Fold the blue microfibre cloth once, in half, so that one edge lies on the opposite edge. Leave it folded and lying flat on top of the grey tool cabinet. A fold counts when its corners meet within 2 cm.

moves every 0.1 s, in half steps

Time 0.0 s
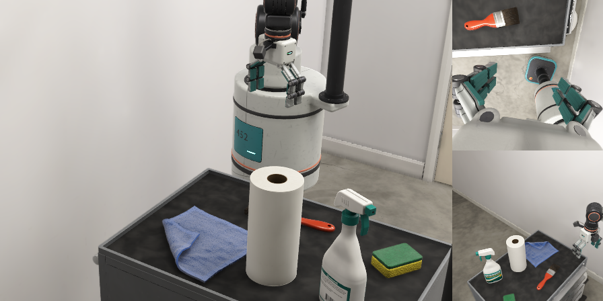C527 R535685686500600500433500574120e543568791

R500498504500500500489
R490498504500496500500
R472500507500492500478
R452502509500488502500
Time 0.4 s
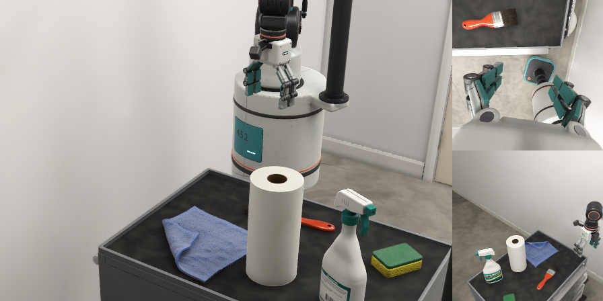C527 R531686687500600500430500571097e543568791

R432504510500482504483
R418508510500478504500
R408512509500474504488
R404516501500472504500
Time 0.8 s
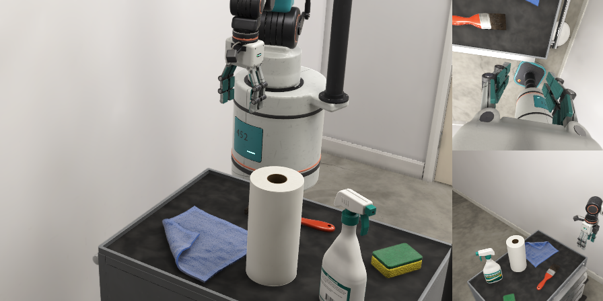C527 R512688688498600500418498557077e541568788

R406522491502472504489
R415528472502474506500
R429534450500474506489
R446536434500472506500
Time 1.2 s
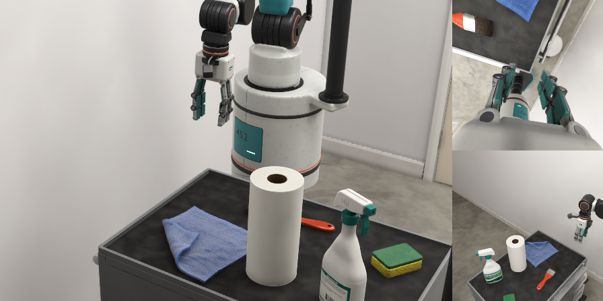C527 R494696679495600500408496539056e535570774

R464534421500472506489
R478534415500472506500
R487532412500472504489
R493532410500472504500
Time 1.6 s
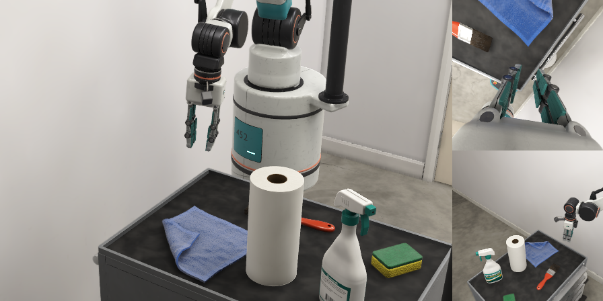C527 R490704659492600500402492518034e529577755

R497532410500474504490
R499532412500474504500
R501532412498472504500
R503534412498472502500
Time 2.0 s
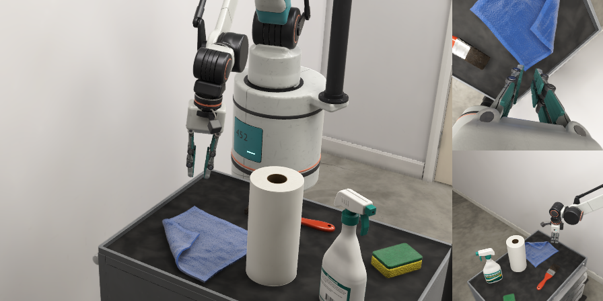C527 R490712639489599499401489497024e526586738

R505536414500474502500
R504536418498474504500
R504538426498474504500
R504536440498478502500
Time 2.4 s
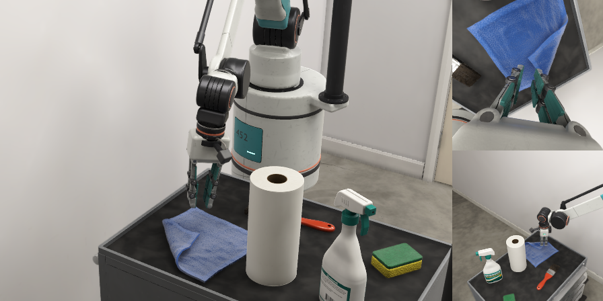C527 R491721620488599497403487477024e524598723

R503534452498482502500
R503530468500486502500
R501524482500490502500
R502514492
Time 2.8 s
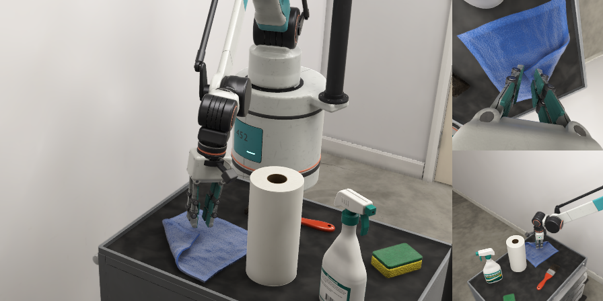C527 R491728613487599496406486468024e524606716

R500502500498498500500
R500498502
hold
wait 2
R500494504
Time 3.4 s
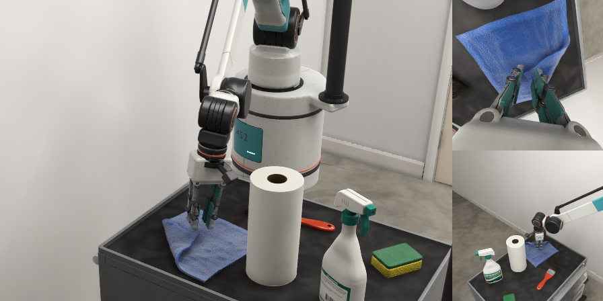C527 R491729613487599495406486468024e524607715

R500492506
hold
hold
hold
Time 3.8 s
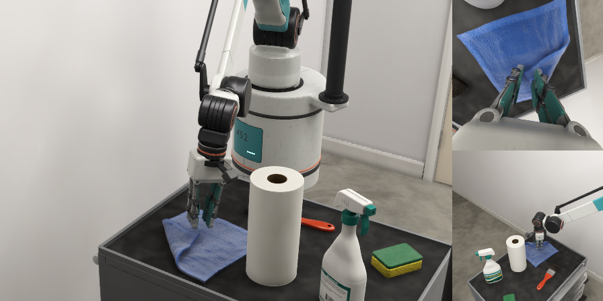C527 R491728613487599495406486468024e524607716

R498510504
R498526504
R498532502
R500530502
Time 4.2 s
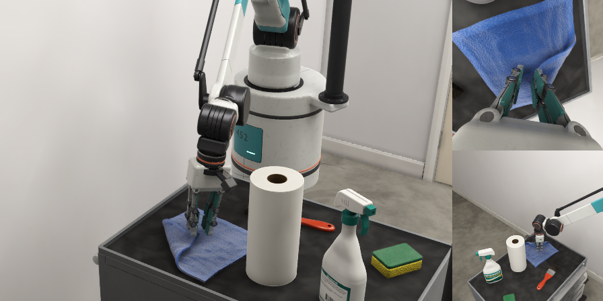C527 R491735613487599495406486468024e523609714

R500522504
R500514504
R500504504
hold
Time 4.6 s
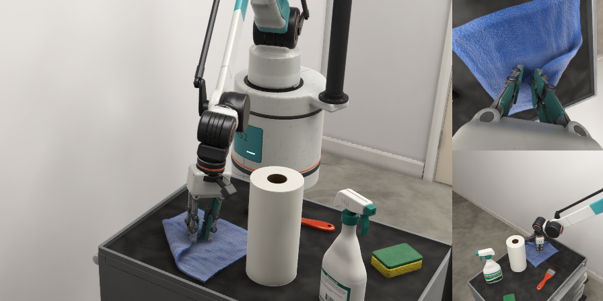C527 R491738614487599495406486468024e523611712

hold
R500500502
R500504502500500500494
R500502502
R498500502500500500490
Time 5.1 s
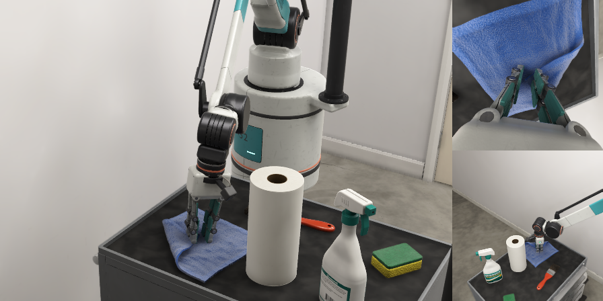C527 R491739613487599495406486468023e523612712

R496500502500500500490
R496500500500500500493
hold
R498498502500500500495
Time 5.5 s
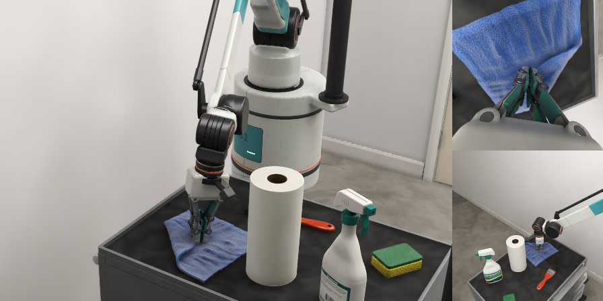C527 R490739613487599496406486468004e522613711

R496498502
hold
R496498502
hold
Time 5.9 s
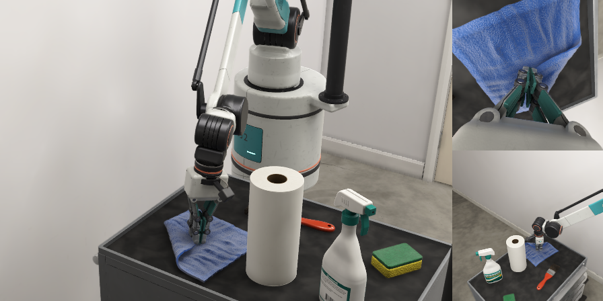C527 R489739613487599496406486468002e522613711

hold
hold
R496488502
R492476500
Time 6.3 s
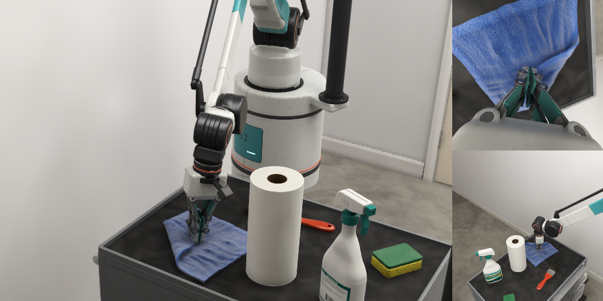C527 R489738613487599496406486468002e522613712

R484466498
R476462497
R472468497
R476478497
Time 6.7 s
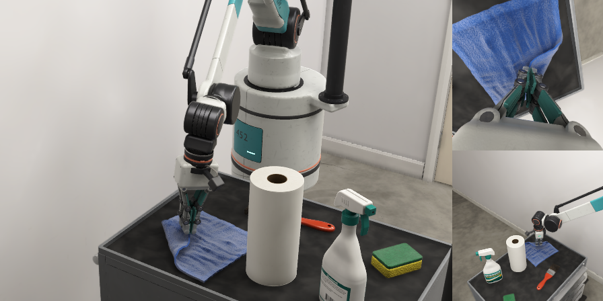C527 R483731611487599496406487468002e520611713

R486486498
hold
hold
hold
hold
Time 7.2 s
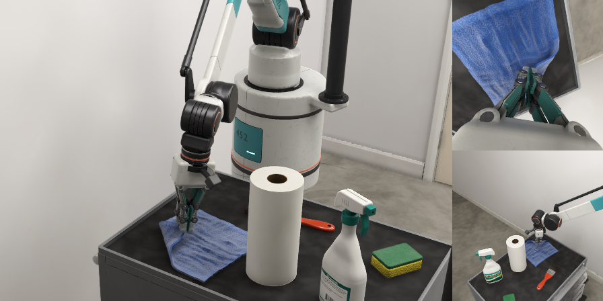C527 R482731611487599496406486468002e520611714

R488494498500500498500
R472492495500502496500
R454494491502504492500
R444496490502504490500
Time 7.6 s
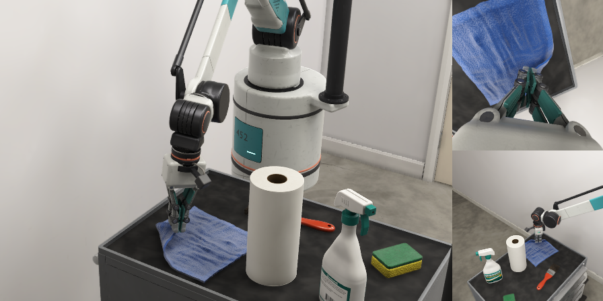C527 R476730609490599497405490469002e516614713

R440500488502502490500
R440506488502502490500
R442512488504504488500
R446514488504504488500
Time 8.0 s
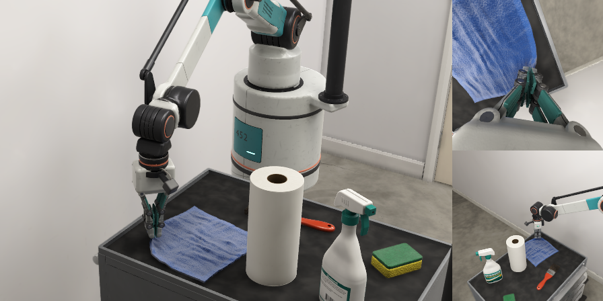C527 R463732606499600500404499471002e507624709

R450518489502504490500
R458518493500504492500
R468514497500502494500
R480510499502502496500
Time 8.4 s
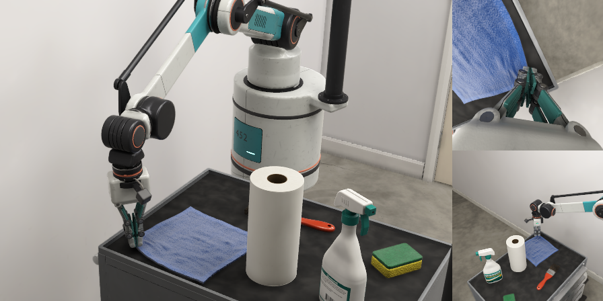C527 R454736603505600501404505473002e500636707

R490506500
hold
hold
hold
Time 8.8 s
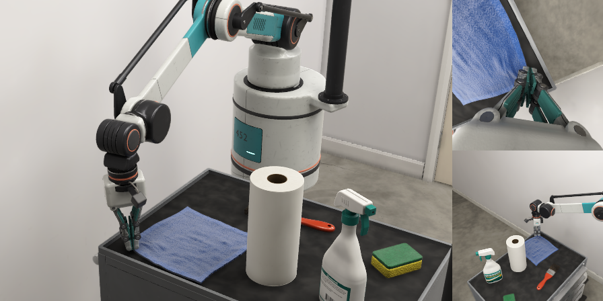C527 R452737603506600502404507474002e499639706

R500496502500500500520
hold
hold
hold
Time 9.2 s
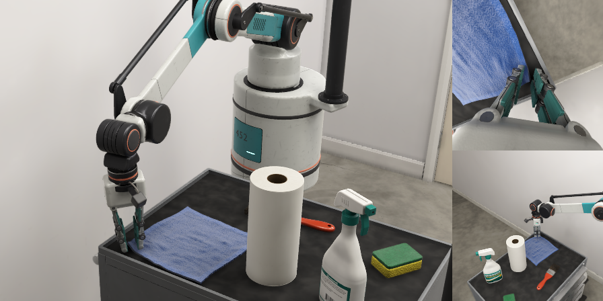C527 R452737603506600502404507474022e499639706

hold
hold
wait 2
R498482504498496500503
R500466504498490500500
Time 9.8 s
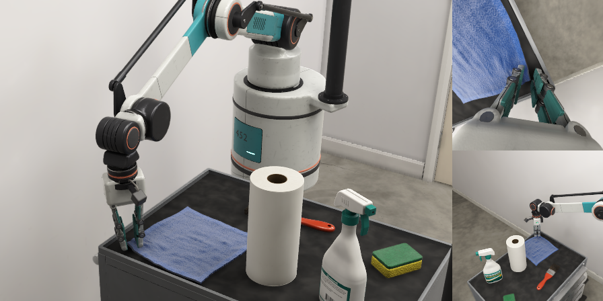C527 R452735603506600502404507472022e499638706

R514454510498486502500
R533450517498482504500
R559460528496478504503
R581474540496474504503
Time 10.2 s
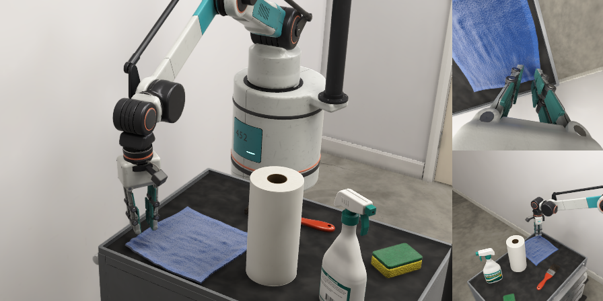C527 R461727607504600500410503457025e504625710

R591486543498472506500
R591494545498470506500
R589498547498470504500
R587502549496472504500
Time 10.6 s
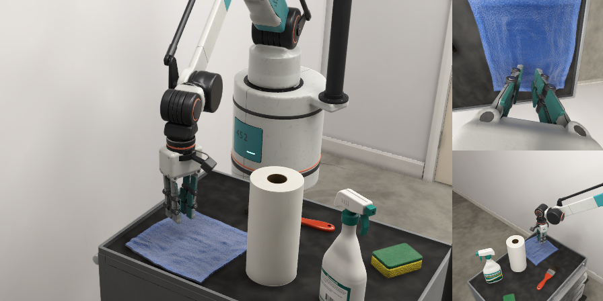C527 R482726617499600498421498438025e515608717

R587504549496472504500
R585506550498472504500
R571508546498476502500
R555510542498480502500
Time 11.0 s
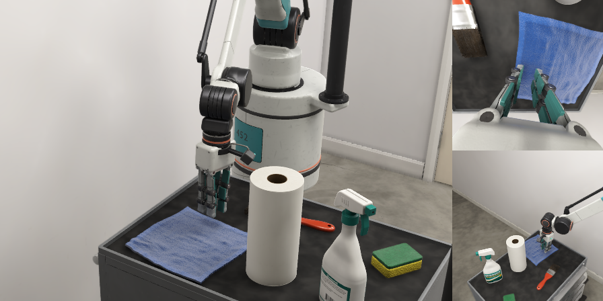C527 R499729627496600494435493424025e524599723

R539510535500486502500
R527508525500490500500
R512502514500494500500
R502498506
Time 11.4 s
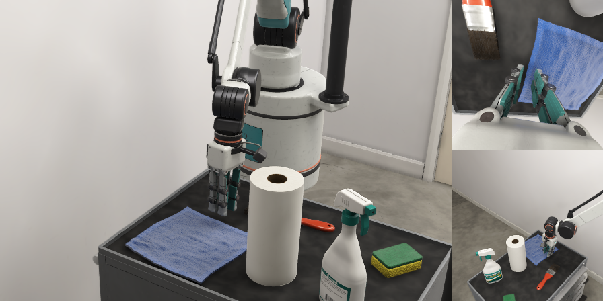C527 R504730632496600494441492420025e527596725

hold
hold
R500512504
R498528504
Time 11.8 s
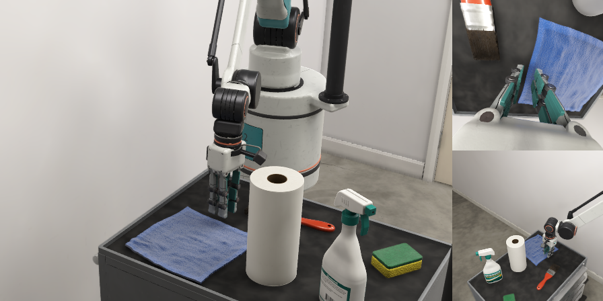C527 R504733632496600494441493420025e527597724

R498536502
R500534502
R500524502
R500516502
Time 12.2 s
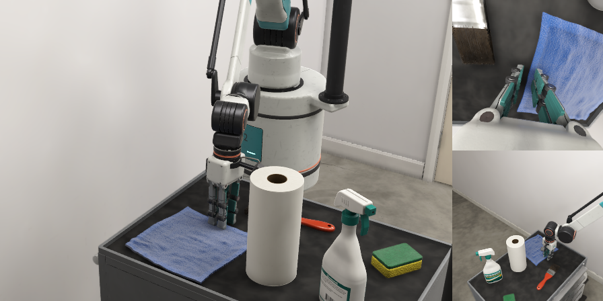C527 R503740632496600494441493420025e526601720

R500508504
hold
hold
R498502502502500500493
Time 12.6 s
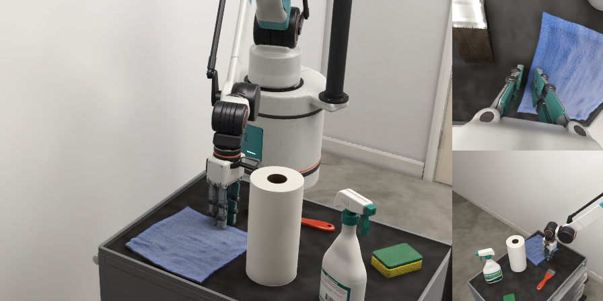C527 R504740632496600494441492420025e526602720

R498498500502500500487
R498498500
R498500500500500500484
hold
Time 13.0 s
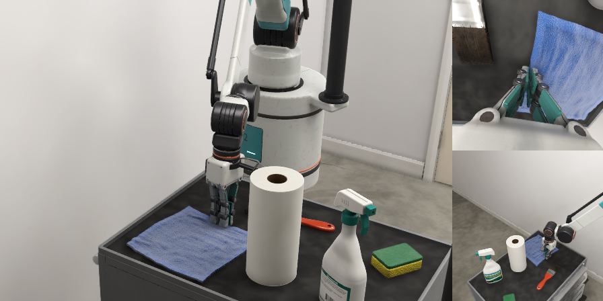C527 R503740631495600494441493420005e526602719

R498500500500500500495
hold
R496500500
R496502498
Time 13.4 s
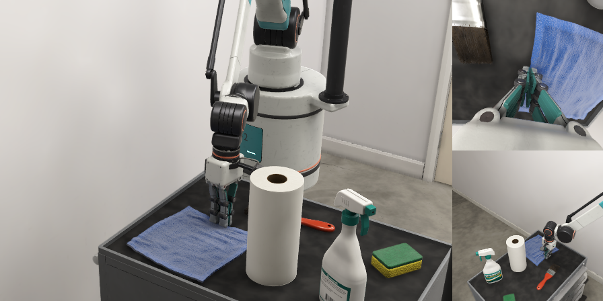C527 R503740631495600495441493420002e525602719

hold
hold
hold
R496488496500500498500
R492474490
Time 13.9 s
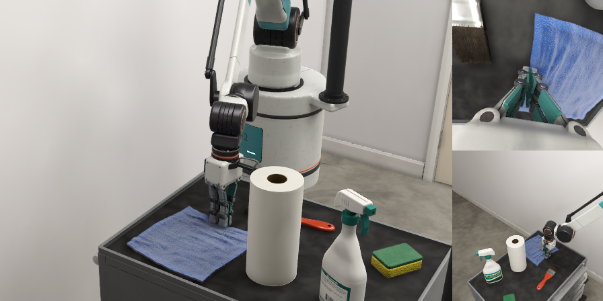C527 R502739630496600495441493420002e525602719

R481462481502502498500
R473456469502502498500
R463464455504500498500
R456478443504500498500
